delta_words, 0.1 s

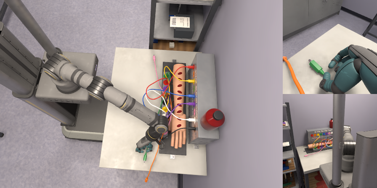R 12 1065 82, 18 87 -46, -98 15 -9, 5, tips 15 27 90, 15 52 91, 6 37 62. Base. Camera 1901, -1 94 35, 100 1 0

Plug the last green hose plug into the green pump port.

R right 4 down 14 near 8 ccw 2 tipleft 3 open 1t500500500i500500500m500500500 B500500500
